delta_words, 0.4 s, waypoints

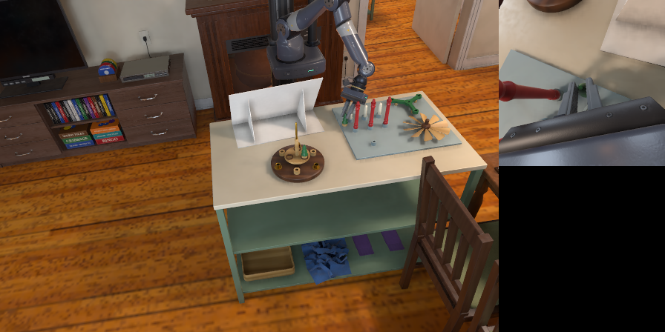R 337 1045 1466, -44 79 -43, -70 0 72, 17. Base. Camera 1112, -7 67 74, 99 11 0

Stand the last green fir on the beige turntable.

R left 1 up 37 near 1 tipnear 1 tipright 1 close 17 B500500500
